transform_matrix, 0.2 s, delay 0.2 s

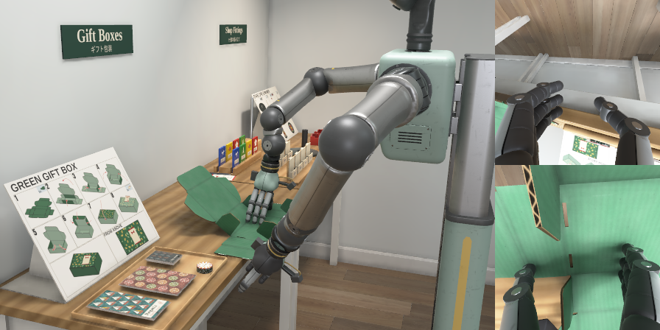R 499 -99 799, 13 2 -99, 2 100 2, 126, tips 0 -76 145, 23 74 147, 0 74 147, -23 74 147. L 403 301 758, 54 -30 -78, 22 95 -21, 48, tips 0 36 145, 23 -30 146, 0 -30 146, -23 -31 146. Base. Camera -16 1545 1408, 32 -91 -25, -94 -33 2
right matrix: -0.992 0.020 0.127 0.499 0.022 1.000 0.020 -0.099 -0.127 0.022 -0.992 0.799; gripper: 0.126; thumb: 0.000 -0.076 0.145; index: 0.023 0.074 0.147; middle: 0.000 0.074 0.147; ring: -0.023 0.074 0.147
left matrix: -0.810 0.218 0.544 0.403 0.056 0.953 -0.298 0.301 -0.584 -0.211 -0.784 0.758; gripper: 0.048; thumb: 0.000 0.036 0.145; index: 0.023 -0.030 0.146; middle: 0.000 -0.030 0.146; ring: -0.023 -0.031 0.146
base: 0.000 0.000 0.000

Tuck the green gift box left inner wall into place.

right matrix: -0.991 0.027 0.134 0.498 0.029 1.000 0.012 -0.099 -0.133 0.016 -0.991 0.788; gripper: 0.117; thumb: 0.000 -0.064 0.149; index: 0.023 0.060 0.151; ring: -0.023 0.073 0.147
left matrix: -0.806 0.122 0.580 0.404 -0.055 0.959 -0.278 0.302 -0.590 -0.256 -0.766 0.745; gripper: 0.049; thumb: 0.000 0.034 0.145; index: 0.023 -0.033 0.146; middle: 0.000 -0.033 0.146; ring: -0.023 -0.033 0.146
